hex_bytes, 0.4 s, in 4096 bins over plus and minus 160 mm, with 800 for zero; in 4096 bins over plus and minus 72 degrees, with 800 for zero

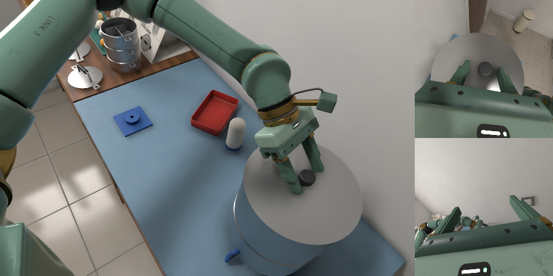R 207 62 -2, 47 7 88, 86 20 -48, 110. L 212 443 261, 49 69 -53, -72 -1 -69, 60. Base. Camera 737, 5 79 61, 100 -6 0

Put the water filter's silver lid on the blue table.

8008008008008008000007FE8038187FF80E801D15800800800
